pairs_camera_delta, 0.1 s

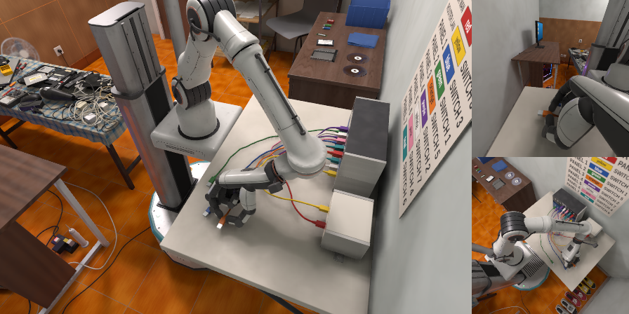R -33 174 765, -30 88 36, -83 -43 37, 0, tips 24 52 154, 26 81 156, 9 61 94, -14 58 83, -30 58 75. Base. Camera 698, -5 -68 -73

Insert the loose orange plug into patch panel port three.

position x=-1 y=-8 z=-8 rotation rx=+0.0 ry=-0.1 rz=+0.1 thumb thumb_x=+1 thumb_y=+12 thumb_z=-6 index index_x=+2 index_y=-12 index_z=-6 middle middle_x=+0 middle_y=+1 middle_z=-3 ring ring_x=-1 ring_y=+1 ring_z=-2 little little_x=+0 little_y=+1 little_z=-2 | base forward=+0 left=+0 turn_left=+0.0
